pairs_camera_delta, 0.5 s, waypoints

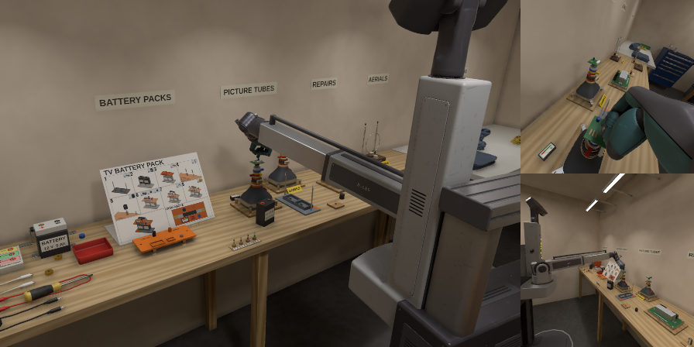R -11 -76 1759, -23 77 59, 81 -19 56, 0, tips 22 46 80, 18 51 120, 6 36 87, -8 31 79, -20 32 72. Base. Camera 1603, 2 -93 -35

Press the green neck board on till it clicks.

position x=+0 y=+24 z=+9 thumb thumb_x=-1 thumb_y=+0 thumb_z=+0 index index_x=+0 index_y=-1 index_z=+0 middle middle_x=+1 middle_y=+0 middle_z=+0 ring ring_x=+0 ring_y=+0 ring_z=+0 little little_x=+0 little_y=+0 little_z=-2 | base forward=+0 left=+0 turn_left=+0.0
